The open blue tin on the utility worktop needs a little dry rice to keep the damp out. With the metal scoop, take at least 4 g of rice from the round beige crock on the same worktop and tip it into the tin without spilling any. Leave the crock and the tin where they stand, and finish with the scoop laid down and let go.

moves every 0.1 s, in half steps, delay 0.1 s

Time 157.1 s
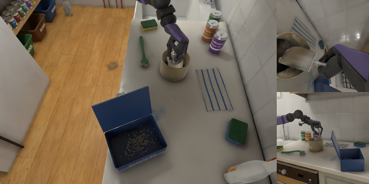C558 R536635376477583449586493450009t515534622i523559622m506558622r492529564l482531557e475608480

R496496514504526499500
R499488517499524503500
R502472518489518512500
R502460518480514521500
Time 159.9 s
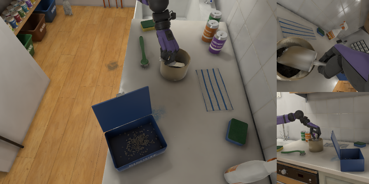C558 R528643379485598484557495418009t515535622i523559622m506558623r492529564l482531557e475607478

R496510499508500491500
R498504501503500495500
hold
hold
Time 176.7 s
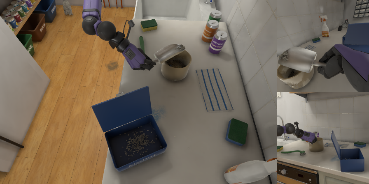C558 R511645378569569522533497406009t514533622i523557622m507557622r492529564l482531557e444605465

R494508508513510468500
R499506509511508475500
R501506508509506482500
hold
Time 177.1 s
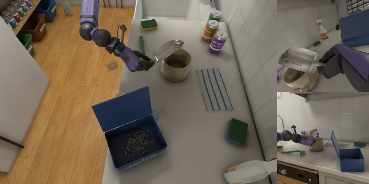C558 R510646380584550522526499403009t514533622i523557622m507557622r492529564l482531557e441607466

hold
R499498498499500498500
hold
R500500500t505521492i498490497
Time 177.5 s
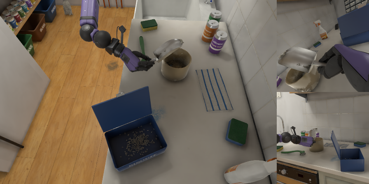C558 R511647380586546522525500403009t514533622i523557622m507557622r492529564l482531557e441607466

hold
hold
hold
R503500501
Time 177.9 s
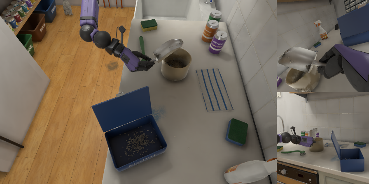C558 R511647380586546522525500403009t514533622i522558622m507557622r492529564l482531557e441607466

hold
hold
hold
hold
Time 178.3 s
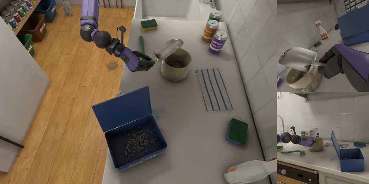C558 R511647380586546522525500403009t514533622i522558622m507557622r492529564l482531557e441607466

Rt506522491i499490497
hold
hold
R494492496498500507500
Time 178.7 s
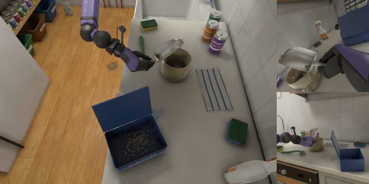C558 R511647380586546522525500403009t515533622i523558622m507557622r492529564l482531557e441607466

R489484491496500514500
R485474486492500520500
R482468485489500525500
R482460483488500527500
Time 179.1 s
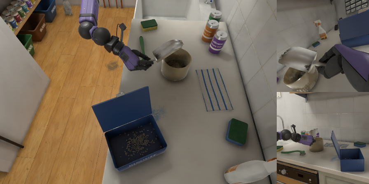C558 R509644379582554521525499403009t515533622i523558622m507557622r492529564l482531557e441607467

R478452484488500527500
R470434491485500520500
R461416498484502509500
R457408504483504506500
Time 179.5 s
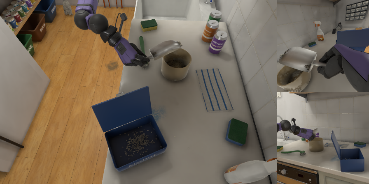C558 R504634376571569515525495403009t515533622i523558622m507557622r492529564l482531557e441608467

R458406505484504503500
R458414507486502502500
R464424505487502500500
R473440507490502501500
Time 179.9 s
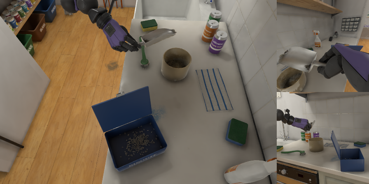C558 R494616376568573504523484404009t515533622i523558622m507557622r492529564l482531557e437608468

R480456504492502501500
R490476501
hold
hold
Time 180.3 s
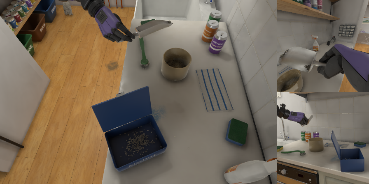C558 R490607377568574498521478405009t515533622i523558622m507557622r492529564l482531557e435607467

R500500500
hold
hold
hold
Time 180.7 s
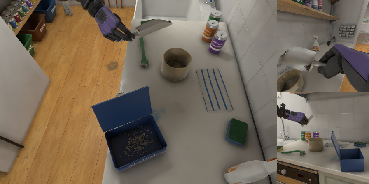C558 R490606377568573499521479405009t515533622i523558622m507557622r492529564l482531557e435607467

R499498498
Ri499491497m499497499
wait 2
B501500500
B506500500
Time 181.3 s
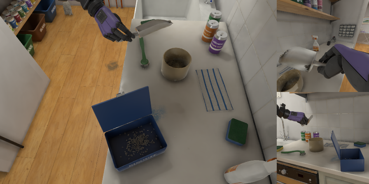C558 R490606377568573499521479405009t515533622i523558622m506557622r492529564l482531557e435607467

B516500500
B528501500
B540501500
B550500500
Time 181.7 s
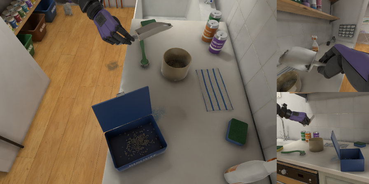C558 R489606371568573499521479405009t515533622i523558622m506557622r492529564l482531557e434607461

B558500500
B563501500
B567501500
B569500500
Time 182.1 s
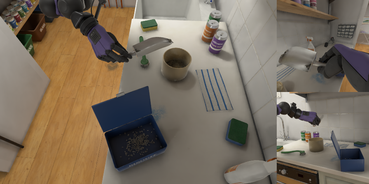C558 R487606348568573499521478405009t515533622i523558622m506557622r492529564l482531557e432607438

B569500500
B566501500
B561501500
B554501500
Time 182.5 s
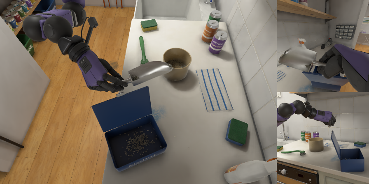C558 R485606320568573499521478405009t515533622i523558622m506557623r492529564l482531557e429607410

Rt504522490 B546500500
R501500502 B536500500
B525500500
B512500500
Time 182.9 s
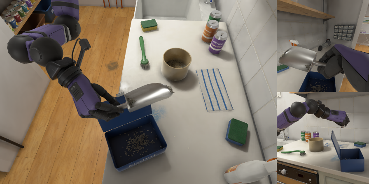C558 R483606300568573499521478405009t515534622i523558622m506557623r492529564l482531557e428607390

hold
hold
hold
hold
